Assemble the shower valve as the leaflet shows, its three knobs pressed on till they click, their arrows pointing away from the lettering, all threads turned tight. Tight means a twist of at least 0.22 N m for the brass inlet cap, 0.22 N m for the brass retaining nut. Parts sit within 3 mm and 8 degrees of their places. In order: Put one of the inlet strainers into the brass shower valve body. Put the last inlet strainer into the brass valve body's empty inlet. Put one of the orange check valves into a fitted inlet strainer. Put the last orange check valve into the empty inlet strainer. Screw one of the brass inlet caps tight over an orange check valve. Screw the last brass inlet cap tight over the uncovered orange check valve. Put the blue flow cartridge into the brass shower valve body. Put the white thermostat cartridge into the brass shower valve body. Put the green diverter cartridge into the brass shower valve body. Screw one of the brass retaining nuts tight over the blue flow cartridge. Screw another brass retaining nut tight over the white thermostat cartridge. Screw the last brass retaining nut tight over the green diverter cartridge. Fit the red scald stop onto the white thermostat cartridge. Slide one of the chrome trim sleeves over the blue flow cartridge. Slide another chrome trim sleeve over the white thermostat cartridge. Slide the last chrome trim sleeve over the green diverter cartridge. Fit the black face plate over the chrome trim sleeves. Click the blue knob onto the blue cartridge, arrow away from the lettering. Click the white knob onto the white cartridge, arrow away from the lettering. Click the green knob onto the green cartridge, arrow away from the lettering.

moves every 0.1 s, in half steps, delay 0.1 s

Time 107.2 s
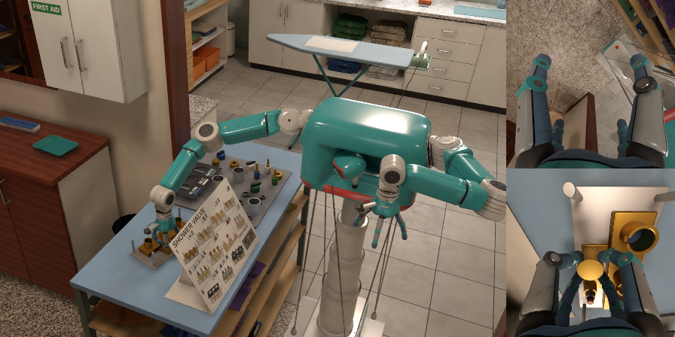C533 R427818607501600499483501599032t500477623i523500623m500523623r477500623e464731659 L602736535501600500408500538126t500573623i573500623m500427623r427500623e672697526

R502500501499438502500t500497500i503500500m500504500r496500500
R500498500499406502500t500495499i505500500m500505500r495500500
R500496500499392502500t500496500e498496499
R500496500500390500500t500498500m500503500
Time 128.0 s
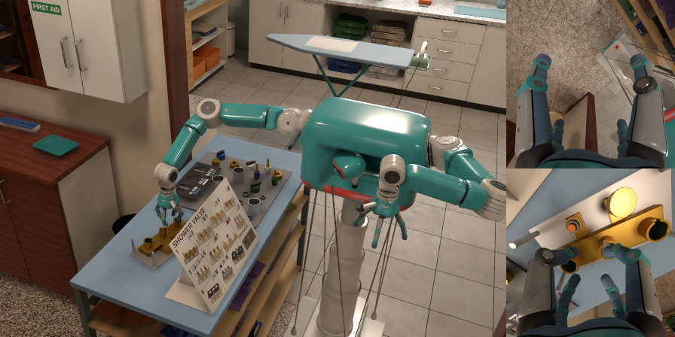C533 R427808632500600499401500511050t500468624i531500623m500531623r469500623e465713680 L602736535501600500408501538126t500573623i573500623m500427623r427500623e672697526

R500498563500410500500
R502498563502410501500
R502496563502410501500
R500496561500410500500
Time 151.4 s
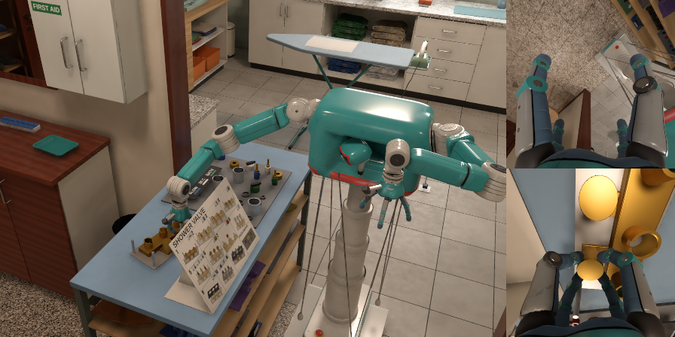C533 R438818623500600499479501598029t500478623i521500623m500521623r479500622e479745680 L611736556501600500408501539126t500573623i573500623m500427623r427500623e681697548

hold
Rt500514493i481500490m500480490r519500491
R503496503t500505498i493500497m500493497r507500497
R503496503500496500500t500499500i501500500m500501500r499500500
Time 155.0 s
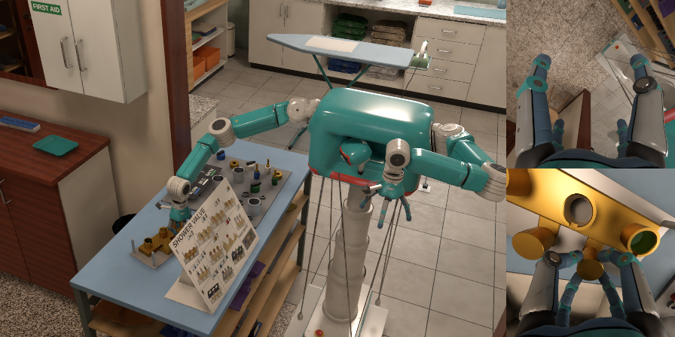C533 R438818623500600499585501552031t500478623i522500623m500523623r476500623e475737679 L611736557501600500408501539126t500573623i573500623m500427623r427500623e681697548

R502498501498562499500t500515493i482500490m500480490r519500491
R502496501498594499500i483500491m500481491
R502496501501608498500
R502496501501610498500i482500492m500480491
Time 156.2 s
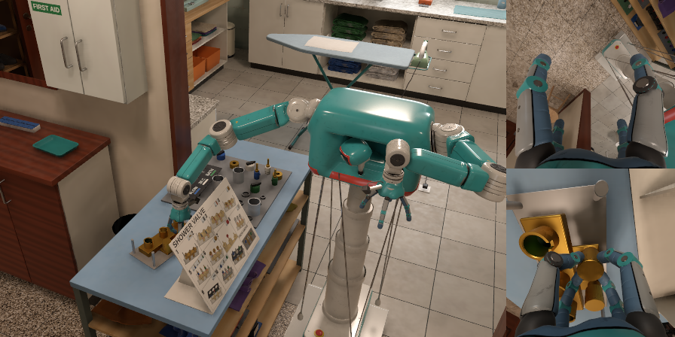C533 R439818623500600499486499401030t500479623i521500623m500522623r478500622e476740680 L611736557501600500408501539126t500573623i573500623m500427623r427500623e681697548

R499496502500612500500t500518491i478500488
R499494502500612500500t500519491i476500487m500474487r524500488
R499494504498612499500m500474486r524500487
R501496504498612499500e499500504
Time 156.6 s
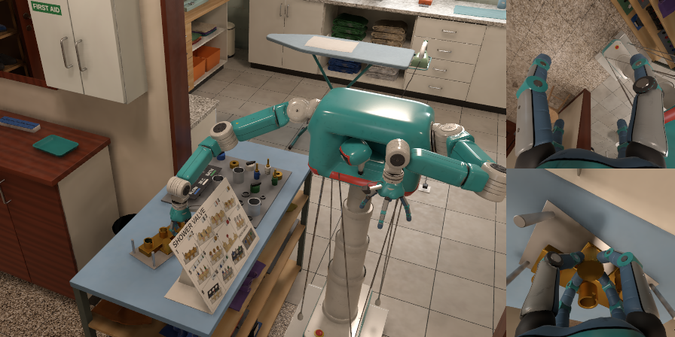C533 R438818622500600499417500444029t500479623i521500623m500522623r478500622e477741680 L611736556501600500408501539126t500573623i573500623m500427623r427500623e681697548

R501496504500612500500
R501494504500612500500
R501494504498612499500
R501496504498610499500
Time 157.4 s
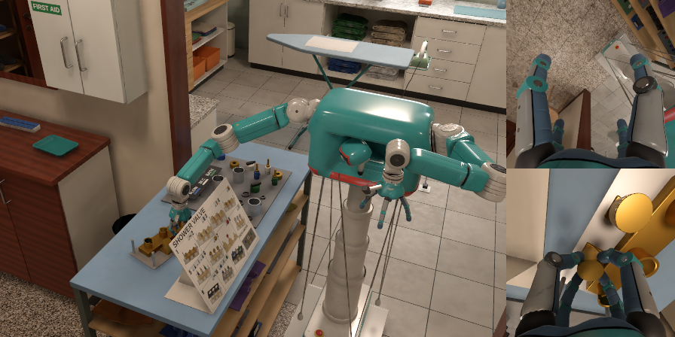C533 R438818622500600499452501588029t500479623i521500623m500522623r478500622e478744680 L611736556501600500408501539126t500573623i573500623m500427623r427500623e681697548

R503494505500566500500
R503494505500524500500
hold
hold
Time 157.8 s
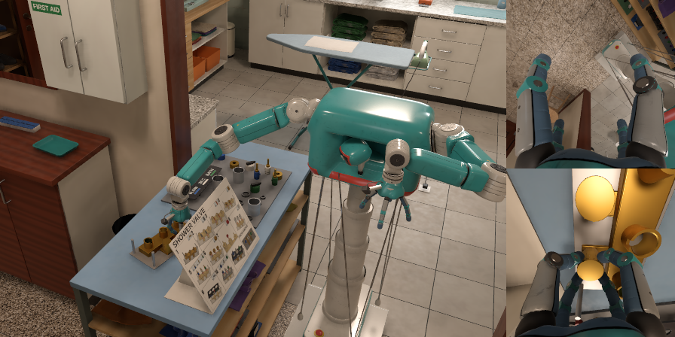C533 R438818622500600499480501598029t500479623i521500623m500522623r478500622e479744680 L611736556501600500408501539126t500573623i573500623m500427623r427500623e681697548

R503496505t500515493i481500490m500480490r518500491
R503496505500496500500t500505498i493500498m500493498r507500498
R503496505500486500500t500499500i501500500m500501500r499500500
R503496503502470501500t500498500i502500500m500502500r498500500
R503498503502438501500t500497500i503500500m500503500r497500500
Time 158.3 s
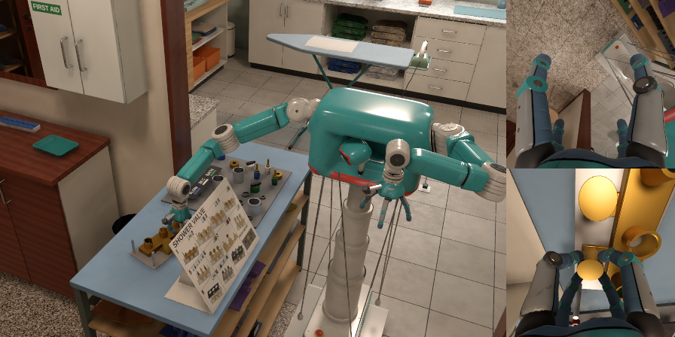C533 R438818623499600499469501595034t500476624i524500623m500524624r476500623e478744680 L611736557501600500408501539126t500573623i573500623m500427623r427500623e681697548

R501498502502406501500t500497500i503500500m500504500r496500500
R501498502500390500500t500495499i505500499m500505499r496500500
R502496501500388500500
R502498501500388500500i503500500m500502500
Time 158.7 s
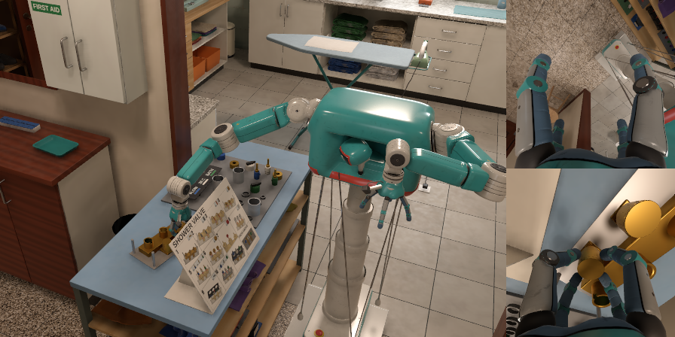C533 R438818623500600499412500548043t500471623i528500623m500528623r472500623e478743680 L611736557501600500408501539126t500573623i573500623m500427623r427500623e681697548

R500498500500390500500
R499498502502390501500e495488496
R499496502502388501500
R500496500500388500500
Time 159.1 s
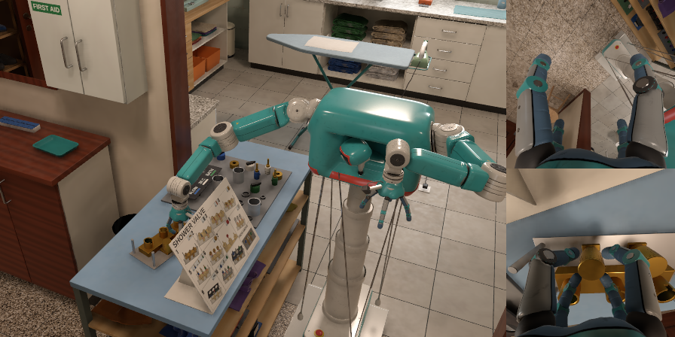C533 R438818623500600500402500478045t500471623i529500623m500529623r472500623e477742680 L611736557501600500408501539126t500573623i573500623m500427623r427500623e681697548

R502498501500390500500
R502496501500390500500
R502496501500388500500
R499498502499388502500
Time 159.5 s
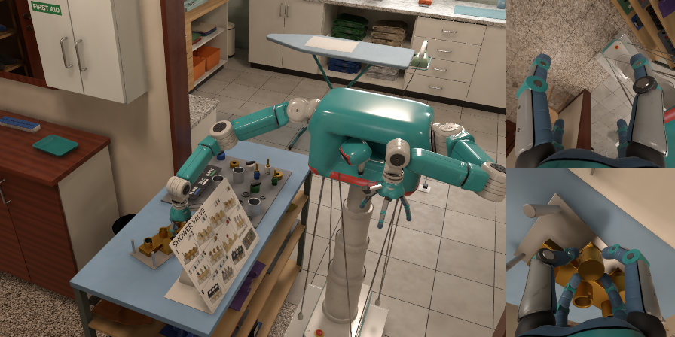C533 R438818623500600499450499413045t500470623i529500623m500529623r472500623e477740680 L611736557501600500408501539126t500573623i573500623m500427623r427500623e681697548

R499498502499388502500
R501496502502388501500
R500496500502388501500
R500496500500390500500e497490497
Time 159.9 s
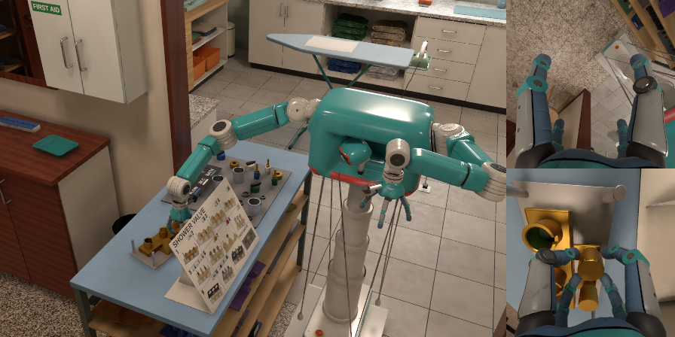C533 R438818623500600500541500409045t500470623i529500623m500529623r472500623e476739679 L611736557501600500408501539126t500573623i573500623m500427623r427500623e681697548

R502498501500390500500
R501498502499388502500
R502498501499388502500
R499496502502388501500
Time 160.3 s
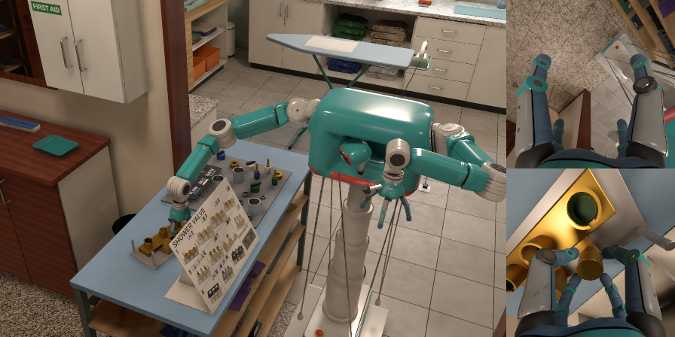C533 R439818623500600499595500468045t500470623i529500623m500529623r472500623e476738680 L611736557501600500408501539126t500573623i573500623m500427623r427500623e681697548

R500496500502390501500t500504500i496500500m500496500r504500500
R502498501500390500500i495500500m500495500
R501498502499396502500t500504500i495500500m500495500r504500500
R499498502499434502500t500504500i495500500m500495500r504500500
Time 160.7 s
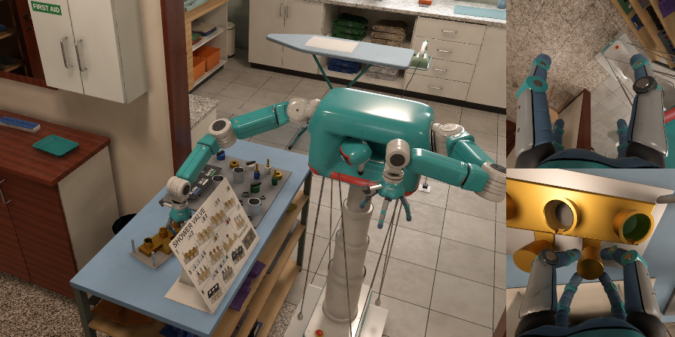C533 R439818623500600499588500547037t500474623i525500623m500525623r475500623e476737679 L611736557501600500408501539126t500573623i573500623m500427623r427500623e681697548

R499496502500476500500t500504500i495500500m500495500r504500500
Rt500504500i495500500m500495500r505500500
R499498502500502500500t500501500i499500500m500499500r501500500
R501498502500512500500t500507497i490500496m500489495r510500496
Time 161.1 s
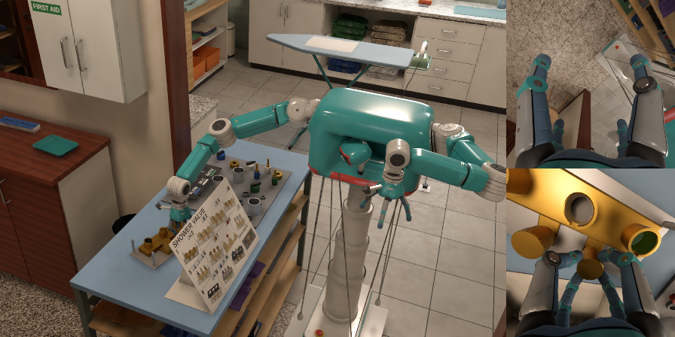C533 R438818623500600499583500556032t500477623i522500624m500522624r477500624e476737679 L611736557501600500408501539126t500573623i573500623m500427623r427500623e681697548

R502498501500528500500t500513494i480500490m500479489r520500490
R500498500500562500500t500518491i474500486m500474485r526500486e501496498
R499496502498594499500
R499496502498608499500i476500486
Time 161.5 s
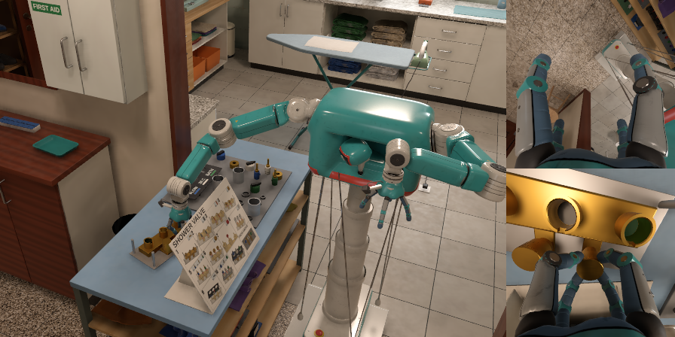C533 R438819623500600499597500525029t500478622i521500623m500521623r478500623e476737679 L611736557501600500408501539126t500573623i573500623m500427623r427500623e681697548

R499496502500612500500
R499496502500612500500
R499496502500612500500
R499496502498610499500
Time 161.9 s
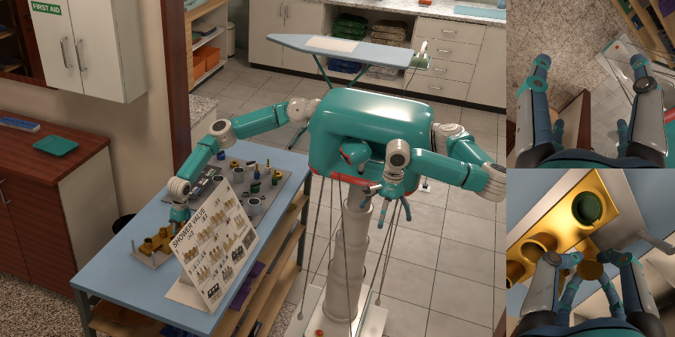C533 R439819623500600499578500437029t500478622i520500623m500521623r478500623e476739679 L611736557501600500408501539126t500573623i573500623m500427623r427500623e681697548

R499496502498612499500
R499496502500612500500t500515493i478500489m500477488r522500489e500498500
R499496504500612500500t500516492i476500487m500475486r525500487
R499496504498612499500
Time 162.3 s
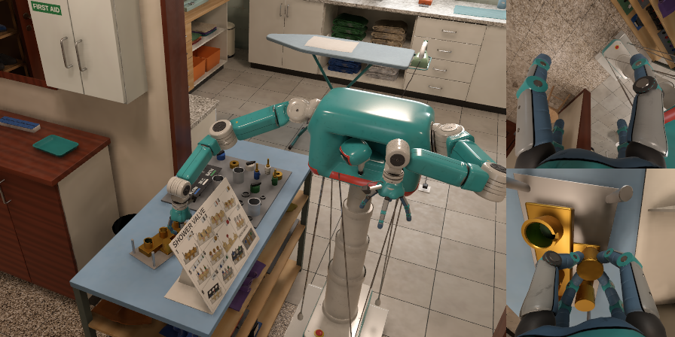C533 R438819622500600500506500400029t500478622i521500623m500521623r478500623e476739679 L611736557501600500408501539126t500573623i573500623m500427623r427500623e681697548

R501496504498612499500
R501496504498612499500
R501496504501612498500
R501496504501612498500
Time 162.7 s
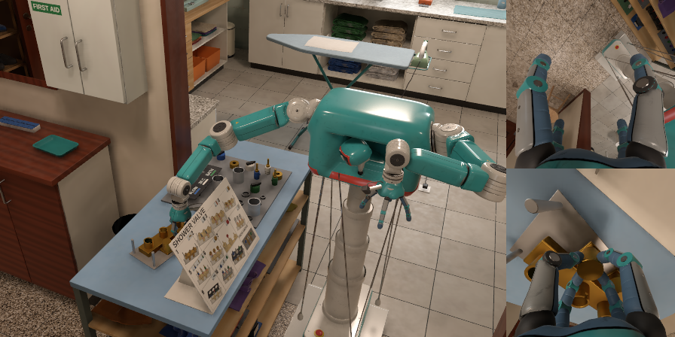C533 R438819622500600499430499428029t500479622i521500623m500521623r478500623e477741680 L611736556501600500408501539126t500573623i573500623m500427623r427500623e681697548

R501496504500610500500
R501494504500610500500e503500505
R503494505498612499500
R503496505498612499500
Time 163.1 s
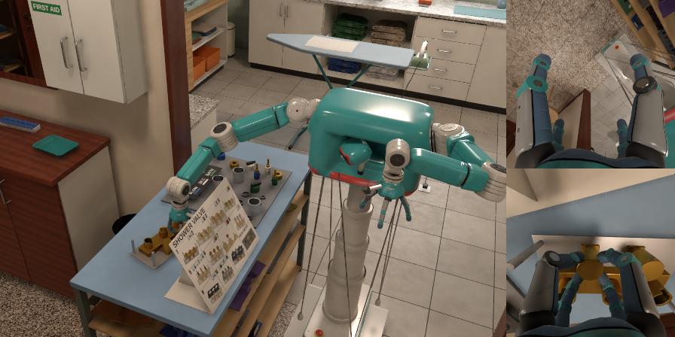C533 R438819622500600499400500492029t500478622i521500623m500521623r478500623e477742679 L611736556501600500408501539126t500573623i573500623m500427623r427500623e681697548

R503496505500612500500
R503494505500612500500
R503496503500610500500e501502502
R503496503500612500500
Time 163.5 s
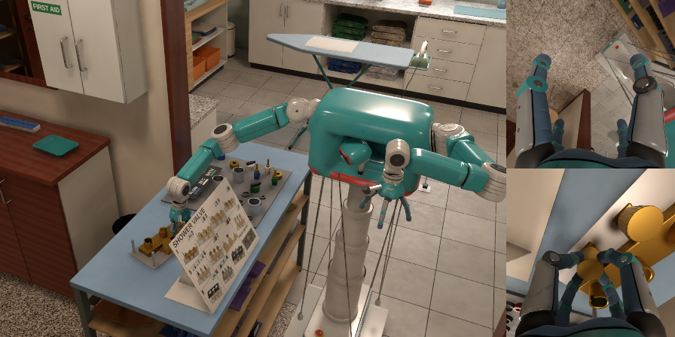C533 R438819623500600499434500575029t500478622i521500623m500521623r479500622e478743680 L611736556501600500408501539126t500573623i573500623m500427623r427500623e681697548

R503494503498604499500
R503494503498566499500
R503494503500526500500
hold
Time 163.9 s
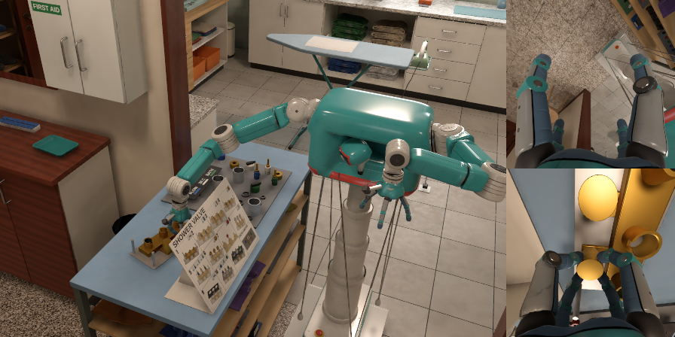C533 R438819623500600499478501597029t500478622i521500623m500521623r479500622e478744680 L611736557501600500408501539126t500573623i573500623m500427623r427500623e681697548

hold
Rt500513494i481500490m500481491r519500491
Rt500504498i493500497m500493497r507500497
Rt500499500i501500500m500501500r499500500
Rt500498500i502500500m500502500r498500500
R501496502t500497500i502500500m500503500r497500500
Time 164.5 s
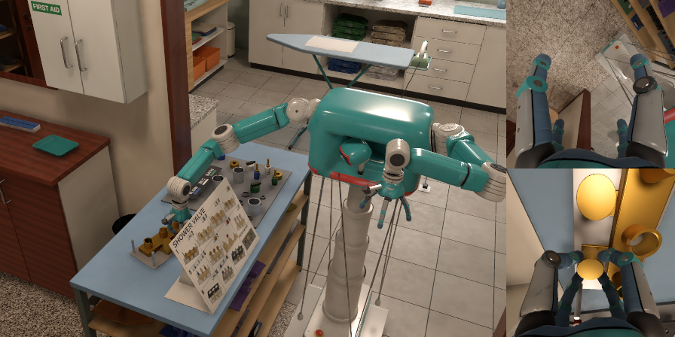C533 R438818623499600499478501598033t500476623i523500623m500522623r477500623e478744680 L611736557501600500408501539126t500573623i573500623m500427623r427500623e681697548

Rt500497500i503500500m500504500r496500500
Rt500495500i506500499m500506500r495500500
Rt500497500i505500500
Ri503500500r497500500
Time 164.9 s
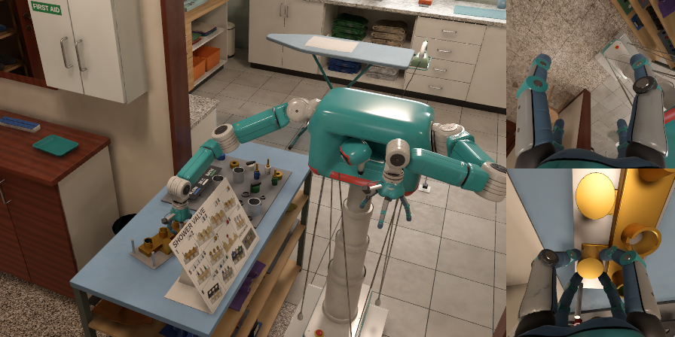C533 R438818623500600499479501598042t500472623i528500623m500527623r473500623e478744680 L611736557501600500408501539126t500573623i573500623m500427623r427500623e681697548

hold
R502494501
R500476500500496500500
R498456501500488500500t500502500i497500500m500497500r502500500
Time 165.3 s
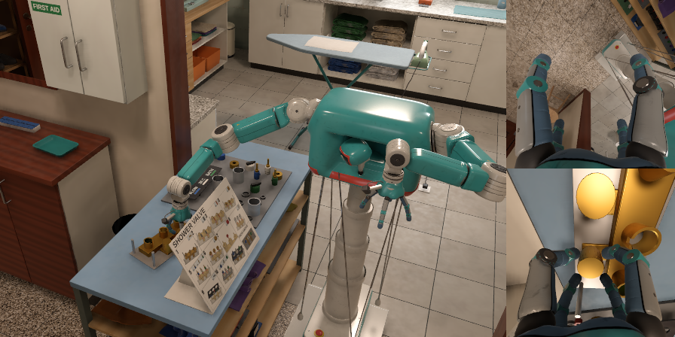C533 R438817623500600499478500597045t500471623i529500623m500529623r471500623e478743681 L611736557501600500408501539126t500573623i573500623m500427623r427500623e681697548

R493456504500462500500t500504499i493500498m500493498r506500498
R489468507500434500500t500502500i498500500m500498500r502500500
R485476508500418500500t500505499i492500498m500492498r508500498
R483480509501414498500t500500501i501500501m500502501r499500501
